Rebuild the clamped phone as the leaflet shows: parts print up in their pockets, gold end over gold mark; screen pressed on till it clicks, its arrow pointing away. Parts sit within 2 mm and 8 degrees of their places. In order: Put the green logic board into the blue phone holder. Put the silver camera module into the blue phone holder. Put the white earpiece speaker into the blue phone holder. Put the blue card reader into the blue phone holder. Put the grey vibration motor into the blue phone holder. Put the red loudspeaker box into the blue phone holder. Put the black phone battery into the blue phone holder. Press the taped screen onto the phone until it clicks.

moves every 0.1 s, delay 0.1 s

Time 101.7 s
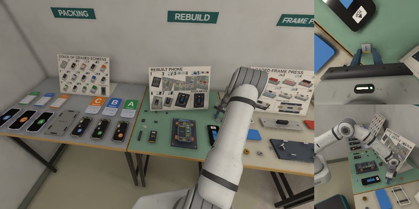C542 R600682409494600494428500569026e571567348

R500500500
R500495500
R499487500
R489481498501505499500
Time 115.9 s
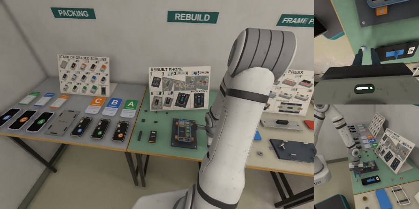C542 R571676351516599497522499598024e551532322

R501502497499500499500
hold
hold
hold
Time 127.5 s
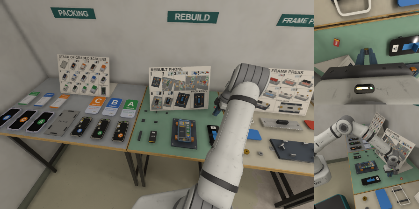C542 R591674413485599502482499402013e568561345

R455497466496499497500
R454496465496499498500
R455496465497499498500
R455497465497499497500
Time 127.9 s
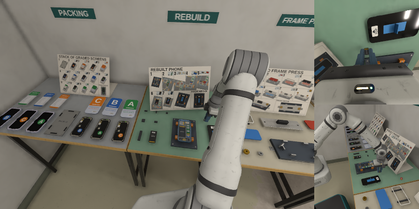C542 R569672396490599496484495401013e554545338

R455497466496500497500
R455497466496500498500
R455497466496499498500
R455497466497499498500
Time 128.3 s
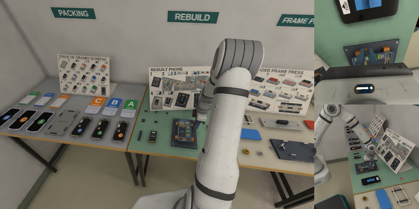C542 R550671381494599492484491402013e543537332

R456497467497499498500
R464500472497499498500
R477504482
R488505491499500500500
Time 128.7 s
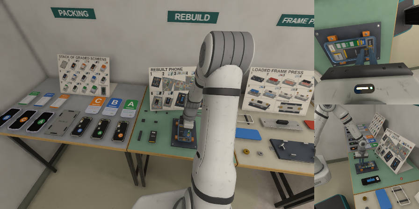C542 R534671369498599488485488402013e534534328

hold
hold
hold
hold
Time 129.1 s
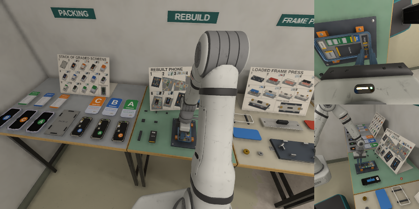C542 R532672367498599488485487402013e533534329

R500500500
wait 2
R501503499
R501506498501500501500
R501507499
R500506499500501501500
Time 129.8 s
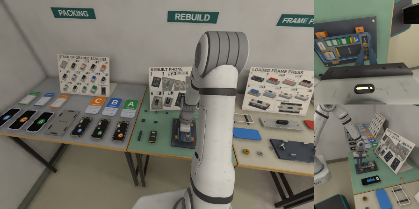C542 R533674367497599488485488402013e533535330

R499504500
R499502501
R499501501
R499501501
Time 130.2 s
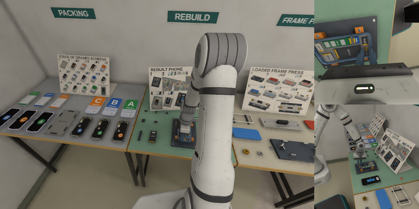C542 R532676367496599488484488402013e534536331

hold
hold
R500500500
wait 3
R500500500500500500505
hold
hold
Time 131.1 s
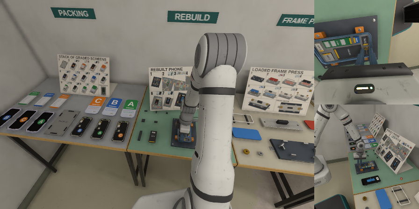C542 R532676367496599488484488402013e534536331

hold
R500499500
R500496501
R499493501
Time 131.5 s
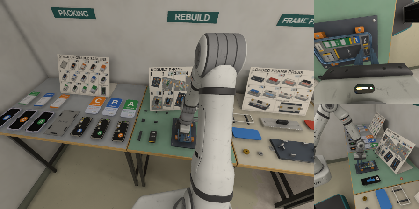C542 R532675367496599488484488402018e534535331

R499493500
R500494500
hold
hold
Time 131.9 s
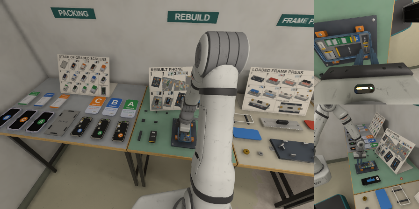C542 R532673367496599488484488402018e533534329

hold
R505498504500501500507
R511497510501502500500
R523498522502505500500
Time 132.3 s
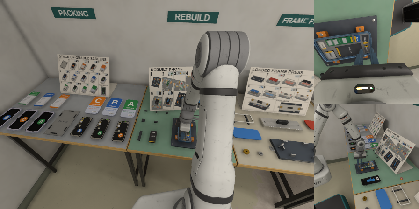C542 R533672369496599488484488402019e535534329

R533500531503507501500
R540502536503508501500
R542502538503509501500
R541501538503509500500
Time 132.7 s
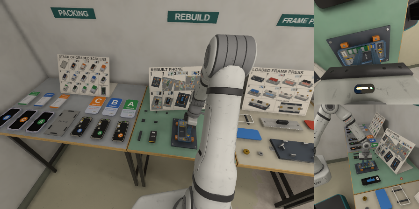C542 R547672382494600493474491404025e544539334

R541501538504509500500
R541502538504509501500
R541502539503509501500
R541502539503509501500
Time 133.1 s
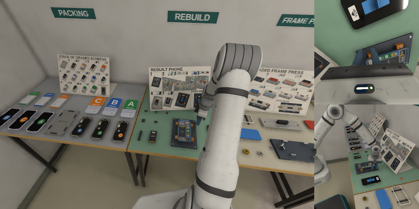C542 R562673396492600498463495407025e551545339

R541501538504509501500
R541501538504509501500
R541502538503509501500
R541502539503509502500
